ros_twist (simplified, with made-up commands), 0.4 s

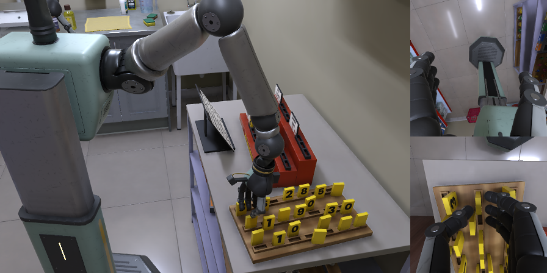R -97 -588 105, -5 13 -99, 93 36 0, 17, tips 0 -17 145, 23 18 147, 0 18 147, -23 18 147. L 381 151 433, 0 0 -100, 0 -100 0, 126, tips 0 76 145, 23 -74 147, 0 -74 147, -23 -74 147. Base. Camera -849 -524 890, 82 8 -57, 9 -100 0

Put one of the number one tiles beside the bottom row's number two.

right_twist: {linear: {x: 0.003, y: -0.008, z: -0.050}, angular: {x: 0.02, y: 0.02, z: -0.04}}
right_gripper: {position: 0.017}
right_thumb: {thumb_x: 0.000, thumb_y: 0.000, thumb_z: 0.000}
right_index: {index_x: 0.000, index_y: 0.000, index_z: 0.000}
right_middle: {middle_x: 0.000, middle_y: 0.000, middle_z: 0.000}
right_ring: {ring_x: 0.000, ring_y: 0.000, ring_z: 0.000}
left_twist: {linear: {x: 0.000, y: -0.001, z: 0.000}, angular: {x: 0.00, y: 0.00, z: 0.00}}
left_gripper: {position: 0.126}
left_thumb: {thumb_x: 0.000, thumb_y: 0.000, thumb_z: 0.000}
left_index: {index_x: 0.000, index_y: 0.000, index_z: 0.000}
left_middle: {middle_x: 0.000, middle_y: 0.000, middle_z: 0.000}
left_ring: {ring_x: 0.000, ring_y: 0.000, ring_z: 0.000}
cmd_vel: {linear: {x: 0.000, y: 0.000}, angular: {z: 0.000}}
